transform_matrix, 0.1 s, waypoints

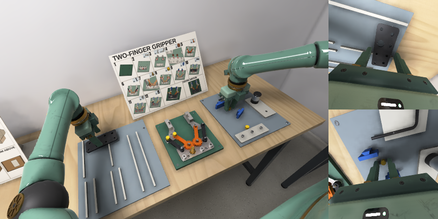R 531 -245 16, 1 0 -100, -1 -100 0, 24. L 624 336 43, 0 -11 -99, 100 0 0, 64. Base. Camera 161 178 556, 67 -20 -72, -39 -92 -10
right matrix: 1.000 -0.008 0.011 0.531 -0.008 -1.000 0.000 -0.245 0.011 0.000 -1.000 0.016; gripper: 0.024
left matrix: 0.001 1.000 0.001 0.624 0.994 -0.001 -0.107 0.336 -0.107 0.001 -0.994 0.043; gripper: 0.064
base: 0.000 0.000 0.000

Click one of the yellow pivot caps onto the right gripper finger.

right matrix: 1.000 -0.004 0.005 0.531 -0.004 -1.000 -0.002 -0.245 0.005 0.002 -1.000 0.017; gripper: 0.001
left matrix: -0.015 1.000 0.001 0.625 0.994 0.015 -0.105 0.336 -0.105 -0.001 -0.994 0.042
base: 0.000 0.001 0.000
